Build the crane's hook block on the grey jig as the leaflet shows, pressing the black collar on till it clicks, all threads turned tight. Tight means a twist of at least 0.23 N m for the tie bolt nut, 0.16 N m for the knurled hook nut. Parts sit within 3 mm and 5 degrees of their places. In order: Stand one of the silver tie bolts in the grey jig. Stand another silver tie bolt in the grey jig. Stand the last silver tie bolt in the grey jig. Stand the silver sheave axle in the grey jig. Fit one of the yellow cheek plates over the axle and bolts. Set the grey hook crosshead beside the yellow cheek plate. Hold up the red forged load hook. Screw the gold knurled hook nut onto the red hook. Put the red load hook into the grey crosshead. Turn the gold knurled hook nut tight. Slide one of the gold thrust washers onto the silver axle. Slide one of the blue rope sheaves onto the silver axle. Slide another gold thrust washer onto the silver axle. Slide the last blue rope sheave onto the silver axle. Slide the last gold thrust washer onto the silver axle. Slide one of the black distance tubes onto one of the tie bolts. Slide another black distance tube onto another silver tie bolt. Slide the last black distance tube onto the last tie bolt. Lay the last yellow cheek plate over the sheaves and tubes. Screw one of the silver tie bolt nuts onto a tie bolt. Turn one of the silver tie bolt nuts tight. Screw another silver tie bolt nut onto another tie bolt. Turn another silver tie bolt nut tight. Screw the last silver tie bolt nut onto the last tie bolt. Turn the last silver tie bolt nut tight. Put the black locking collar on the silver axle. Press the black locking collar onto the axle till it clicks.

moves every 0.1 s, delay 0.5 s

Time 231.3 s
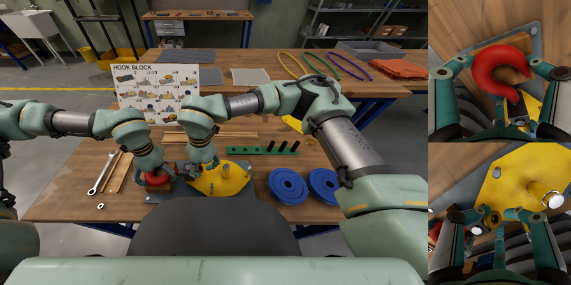C550 R488617312500600500550500414032t500473647i515509643m476514647e557554324 L447624309501600499483501598094t500557646i546473646m453473647e380551296 E500550

R494504499i501501500 Lt500493500i493504500m506505500
R496503499 Lt500494500i494504500
L501497499t500495500m505504500
R503499498t500504499 L504497499i495504500
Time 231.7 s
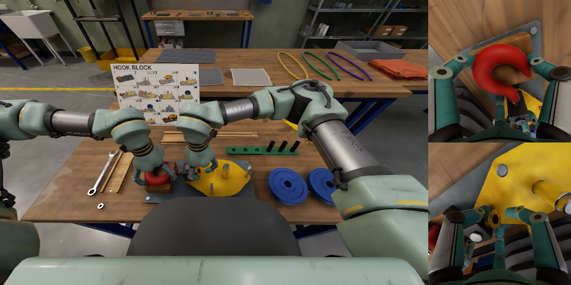C550 R486621312500600500550500414033t500473646i517510644m477514647e555557324 L447624309501600499483501599096t500559647i547474646m452474647e380551296 E500550

R508497498 L507497499
R513495498 L510498499
R516494499 L511498499t500495500
L512497499m504504499
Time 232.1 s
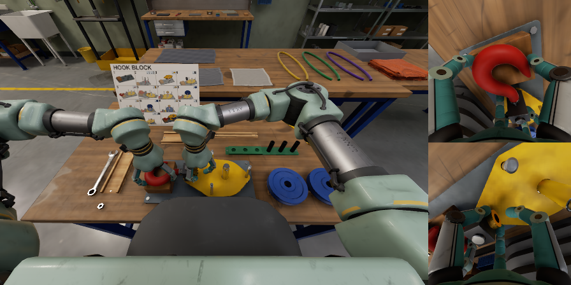C550 R484623312500600500550500414034t500474646i518511645m477515647e553558324 L447623309501600499483502599097t500559647i548473646m451473647e379551296 E500550

R509497499 L512497499t500495500i494503500
R504498499 L510497499e509497507
Lm503503500
hold
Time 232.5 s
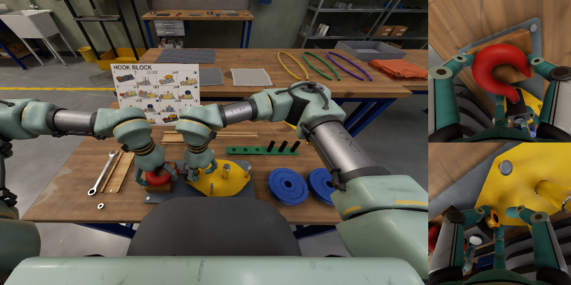C550 R486622311500600500550500414035t500473647i518511645m476514647e555558324 L449623309502600498483502598097t500559647i549473647m452473647e381551297 E500550

hold
hold
L503498499
hold
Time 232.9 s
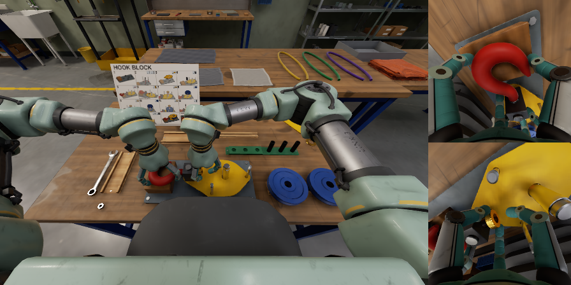C550 R489622312500600500550500414035t500473647i518511645m476514647e558557324 L451623309501600498483502598098t500559647i550473647m453474646e383551299 E500550

R502499499500499502500
R502500499500499505500
R503501500500498508500
R502501500500498508500 Li491502500m501502500
R500500500500499507500
R498500499
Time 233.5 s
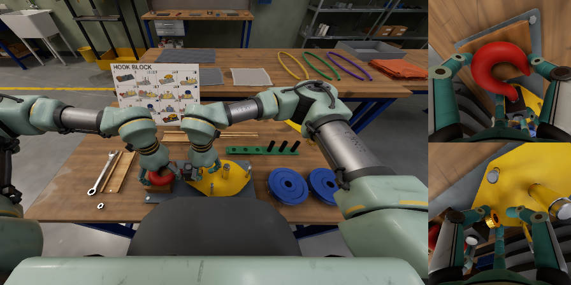C550 R489621312500600500550500414035t500473647i518511645m476514647e558557324 L452623309502600498483502598098t500559647i551473646m453474647e384550300 E500550

R496499499
R495499498
R495499499
hold
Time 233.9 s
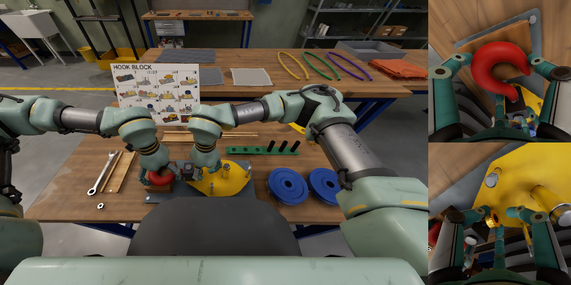C550 R489622312493600500552504414035t500473647i518511645m476514647e562559323 L452623309502600498483502598098t500559647i551473646m453474647e384550300 E500550

hold
R500498499
hold
Lm502500500
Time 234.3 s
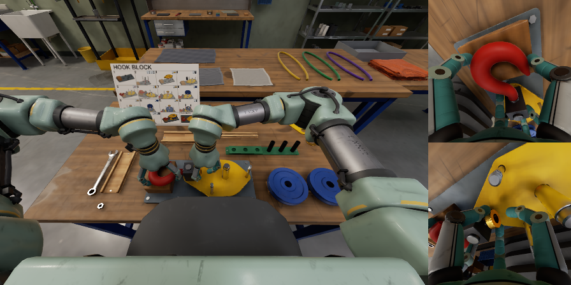C550 R487622312490600500552505415035t500473647i518511645m476514647e563561323 L452623309502600498483502599098t500559647i551472646m453474647e384550300 E500550

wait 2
R500499500492500501500t500507498i496498499m508490496
R500499502483500501500t500511496i492495496m512488493
R501500503473500500500
R501500504469500500500t500509496i497498498m510488494
R501500504469500500500t500508497i501501501m508488495
R501500503472500501500i503502502m507489496
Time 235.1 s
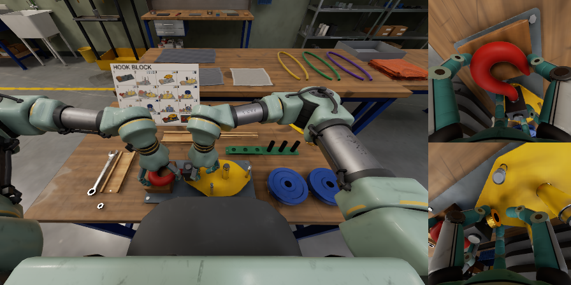C550 R487622312490600500552505415034t500473646i518511645m477514647e562561323 L452623309502600498483502599098t500559647i551471646m453473647e383550300 E500550

R501499501480500501500t500509497i501501501m508488495
Ri499499500m509487495
hold
hold
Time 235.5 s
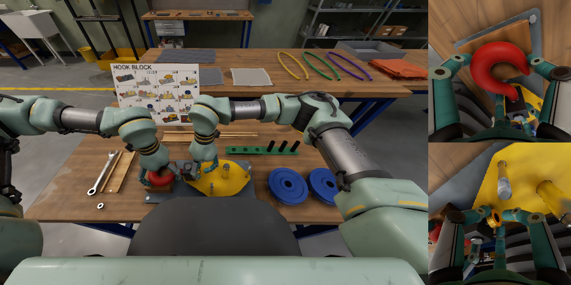C550 R487622312491597478552485416028t500474646i511507641m478514646e562564323 L452623309502600498483502598098t500558647i551471646m453473647e383550300 E500550

Rt500508497i501501500m507488495 Lt500497500i491505500m502500500
Rt500507498i502501501m506489496
Rt500504499i501501500m503494498
Rt500501500i499499500m501500500
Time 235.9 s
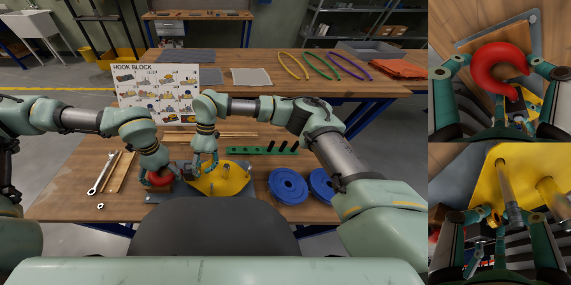C550 R487622313490588454552465422029t500474646i513508643m478514646e561568322 L452623309502600498483502598098t500558647i551471646m453473647e383550299 E500550

Rt500499500i500500499m499501500
Rt500497500i502501500m498501500
R501499499t500496499i504502500m497501499
R501499499t500494500i510506502m495502500
Rt500496500i511506503m496501500
Rt500499500i510506503
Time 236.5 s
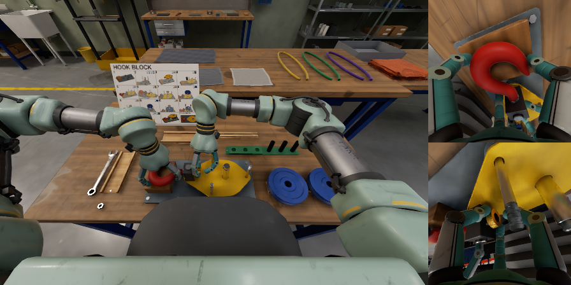C550 R487622312490588453551464422030t500473647i513507643m477515647e561568323 L452623309502600498483502598098t500558647i551471646m453472647e383550300 E500550

R501497498506500500500i507504502
R501494496516500500500m499500500
R501491495527500500500i502502501
R501489493535500500500e505481501
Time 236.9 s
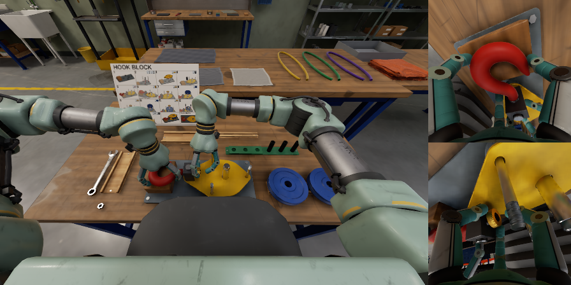C550 R487622313490588453552464422041t500467646i519511643m474517646e561568323 L452623309502600498483502599098t500558647i551471646m453472647e383550300 E500550

R501487493535500501500i501501501e501478502
R501485494528500501500
R501481496519500501500t500504500i496497500m504497500
R501475498i496497500
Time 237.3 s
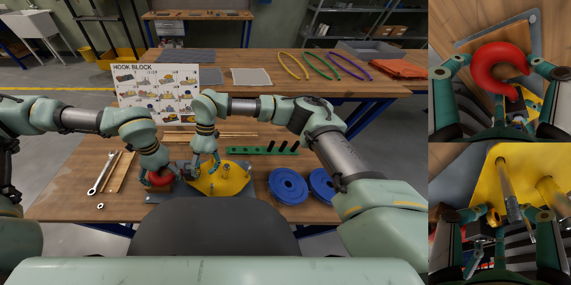C550 R487622312491591461552471419049t500467646i527516646m472517647e561567322 L452623309502600498483502598098t500559647i551471646m454472647e384550299 E500550

R501476494504500501500t500504500
R501486487501500504500t500504499i493496498m506496498
R502498477500501506500t500501500i499500500m501500500
R503507470499502509500
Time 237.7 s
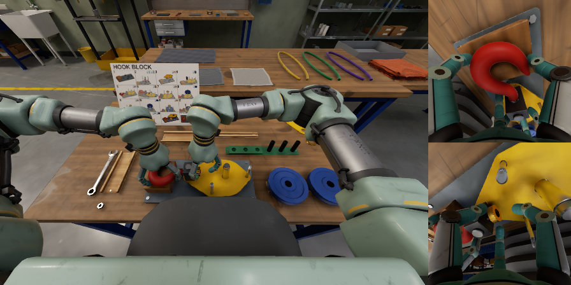C550 R487618312490599495552501414050t500467646i528517647m472517647e562559323 L452622309502600498483502599098t500559647i551471646m454472647e383549300 E500550

R503513471499502509500t500499501m498501501
R502516479
R502514490
R501508502
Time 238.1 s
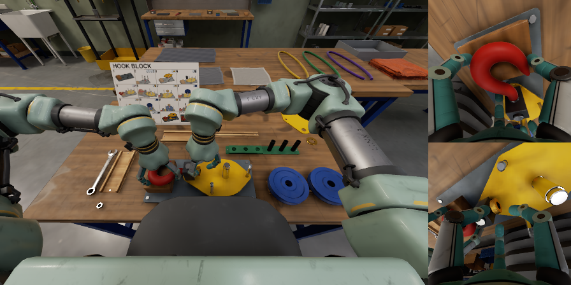C550 R487611310488599500551507415037t500473646i522513646m477513646e562553323 L452622309502600498483502599098t500559647i551471646m454472647e384549300 E500550

R501502509
R502500514
R503501516
R503503518t500494502
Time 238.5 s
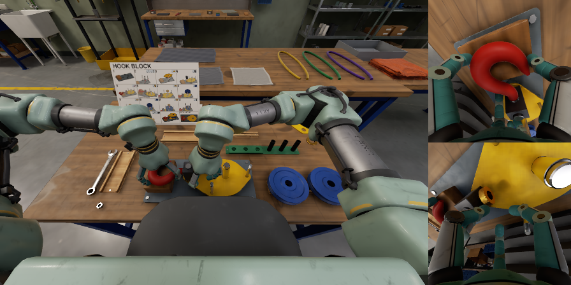C550 R487615302480598500549510414039t500472647i524514647m476514647e565560323 L452622309502600498483502599098t500559647i551471646m454472647e383549300 E500550

R503508517t500492503
R504513515t500490504
R503510511t500492503
R501499507t500495502 Li492506500
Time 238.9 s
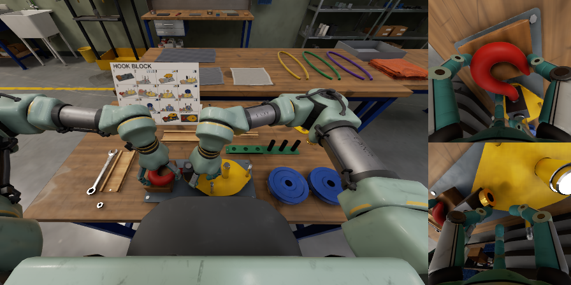C550 R486616304479598500550510414036t500477645i524514647m476514647e566562323 L452622310502600498483502598098t500559647i551471646m454472647e384549300 E500550

R500489495t500499501
R500483475t500501500
R501488465t500504499
R501499470t500504498
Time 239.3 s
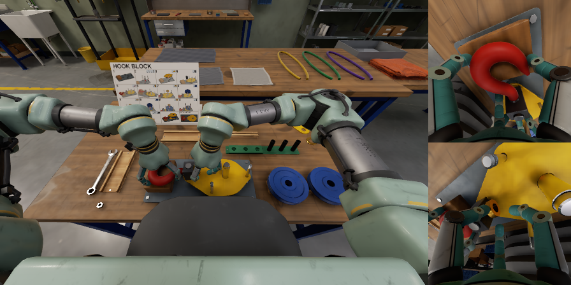C550 R487618310479598500549511414040t500470647i524514647m476514647e568562323 L452622310502600498483502598098t500558647i551471646m454472647e383549300 E500550

R501506486
R501506500
R501501509
R502500514t500499501
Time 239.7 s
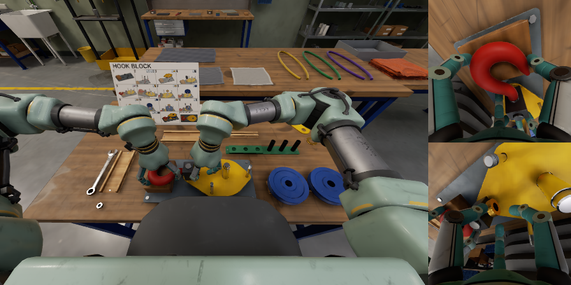C550 R487616307479598500549510413042t500468648i524514647m476514647e567561322 L452622309502600498483502598098t500558647i551471646m454472647e383549299 E500550

R502501516
R503503518t500495502
R503508517t500492503
R504513515t500490504
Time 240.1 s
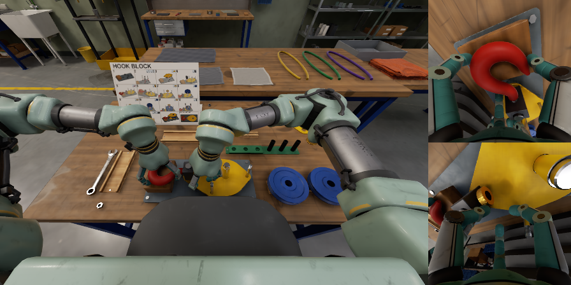C550 R486617303479598500549511414038t500473646i524514647m476514647e565562323 L452622310502600498483502598098t500559647i551471646m454472647e383549300 E500550

R503510511t500491504
R501499508
R500489495
R500484475t500501500
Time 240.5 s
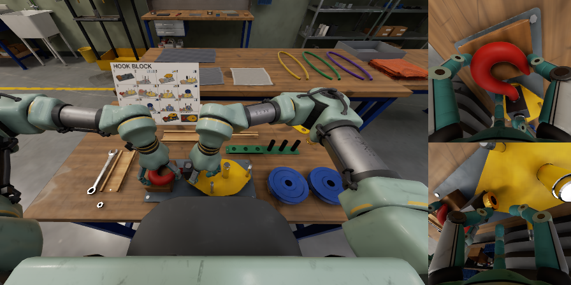C550 R486616307479598500550511414035t500478644i524514647m476514647e567561323 L452622310502600498483502598098t500559647i551471646m454472647e384549300 E500550

R501486465t500504499
R502491471t500504498
hold
hold
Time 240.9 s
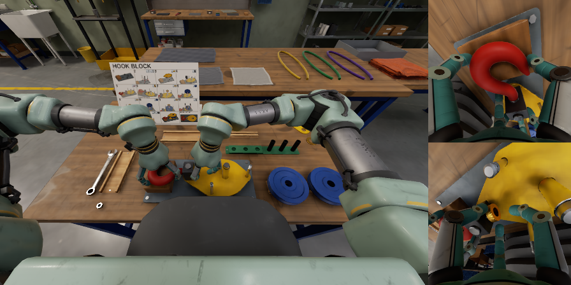C550 R487618311479598500549510413042t500467648i524514647m476514647e568562322 L452622309502600498483502598098t500558647i551471646m454472647e383549299 E500550

Rt500501500
hold
R501500499 Lt501494500i486508500m503503500
R501505498 L502498500t501486500i477513498m514509499
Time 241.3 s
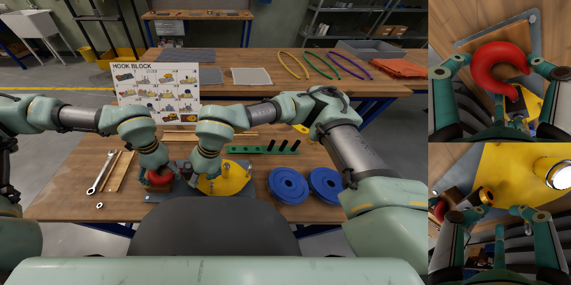C550 R487614302479598500549510414040t500471647i524514647m476514647e566560323 L452622310502600498483502599098t500559647i551472646m454472647e383549300 E500550

R500509498 Lt500477498i467519494m524515496
R500508502 L502498501t501475498i465520493m525515495
R501503508
R501500512 Li466520493
R502500515 Lt501477497i467519493
R502502517t500495501 Lt501477497
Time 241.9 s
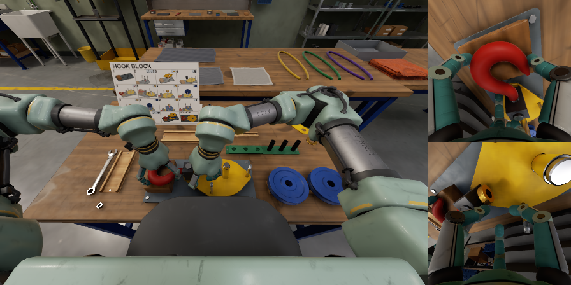C550 R487615302479598500549510413039t500472647i524514647m476514647e565560323 L452622309502600498483502599097t500558647i551472646m455473647e383549300 E500550

R503505518t500492502
R504510516t500489504
R504513513t500488504
R502505508t500492503
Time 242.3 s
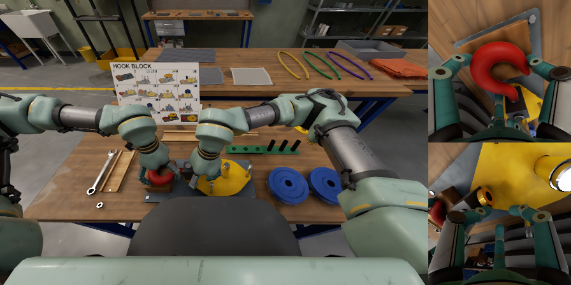C550 R486617303479598500549510414036t500476645i524514647m476514647e566562323 L452622310502600498483502599095t500557647i550472646m456473647e384549300 E500550

R500493503
R500485485t500500501
R501484468t500504499 Lt501477498m522517495
R501494465t500505499
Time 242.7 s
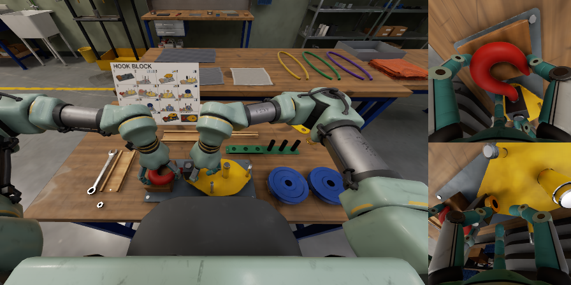C550 R486617309479598501549511414038t500474645i524514647m476514647e568561323 L452622310502600498483502598095t500557647i550471646m456473647e384549300 E500550

R501504477
R501506494
R501504506
R502500512
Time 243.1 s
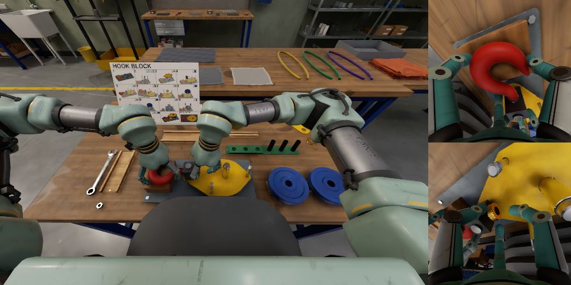C550 R486617310479598500549510413043t500467648i524514647m476514647e568561322 L452622310502600498483502599095t500556646i550471646m456472647e383549300 E500550

R502500515
R503502517 Lt501477497i467520493m522515495
R503505518t500493502 Lt501477497
R504510517t500491503 Lt501477498m522515496
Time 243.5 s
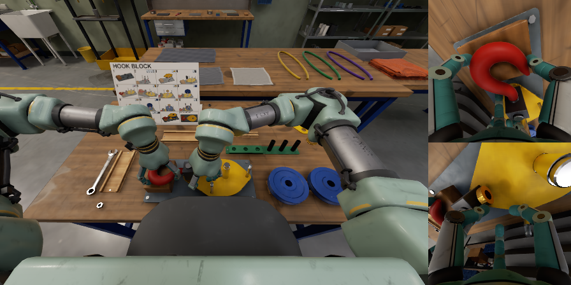C550 R486616302479598500549510414039t500472647i524514647m476514647e565561323 L452622310502600498483502599095t500557647i550471646m456473647e384549300 E500550

R504513514t500490503 Lt501477498m521515496
R502506509t500493502 Lt501477498
R501494503 Lt501477498
R500486485t500499501 Lt501477498
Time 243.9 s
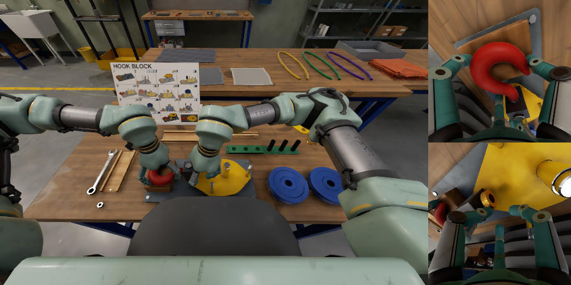C550 R486616306479598500550511414035t500478644i524514647m476514647e566561323 L452622310502600498483502599095t500557647i550471646m456473647e384549300 E500550

R501484468t500503500 Lt501477498m520515496
R501494466t500504499 Lt501477497
R501503477t500504499 Lt501477497
R501506494 Lt501477497
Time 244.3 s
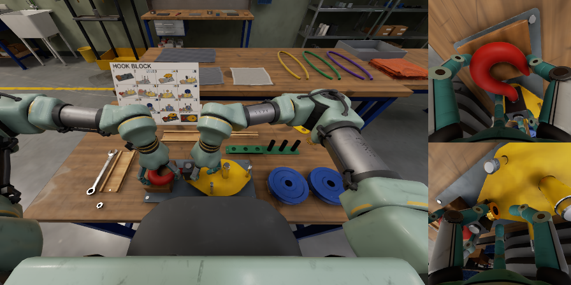C550 R487619310479598500549511414042t500468647i524514647m476514647e568562322 L452622310502600498483502599095t500556647i550471646m456473647e383549300 E500550

R501504505 Lt501477497
R501500512 Lt501477498i468520494
R502500515 Lt501477498
R503502517t500496501 Lt501477497
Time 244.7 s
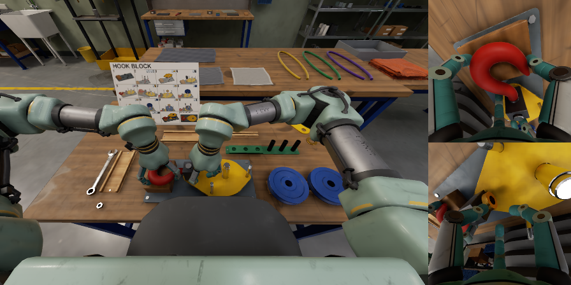C550 R486615304479598500549510414041t500470647i524514647m476514647e566560323 L452622310502600498483502599095t500557647i550471646m456473647e383549300 E500550

R503505518t500493502 Lt501477497i468521493
R504510516t500491503 Lt501477498i467522493
R504513514t500490504 Lt501477498i468521493
R502506509t500493503 Lt501477497
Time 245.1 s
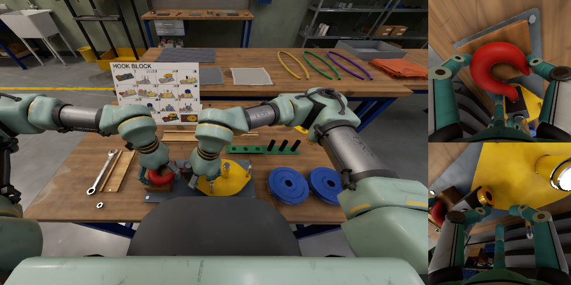C550 R486617303479598500550510414037t500476645i524514647m476514647e566561323 L452622310502600498483502599095t500557646i550471646m456473647e384549300 E500550

R501494503 Lt501477497
R500486485t500500501 Lt501477497
R501484468t500503499 Lt501477497
R501494466t500504499 Lt501477497
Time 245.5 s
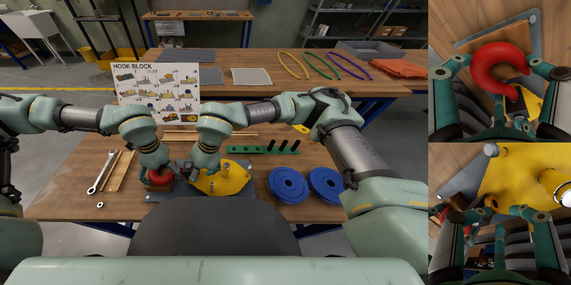C550 R486617309479598501549511414038t500474645i524514647m476514647e567561323 L452622310502600498483502599095t500557646i550471646m456473647e384549300 E500550

R501503477t500504499 Lt501477497
R501506494 Lt501476497
R501503505 Lt501476497
R502500512 Lt501476497
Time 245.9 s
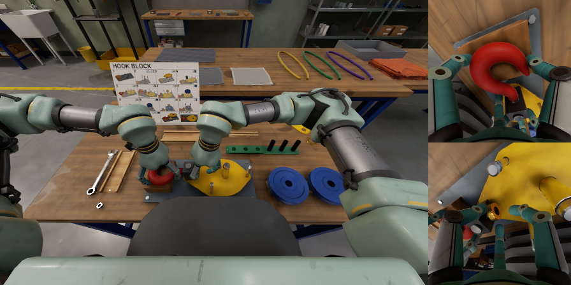C550 R486617310479598500549510413042t500467648i524514647m476514647e567561322 L452622310502600498483502599095t500556646i550471646m456473647e383549300 E500550

R502500515t500498500 Lt501476497
R502502517 Lt501476497
R502505518t500493502 Lt501476497m520514496
R503510516t500490503 Lt501476497
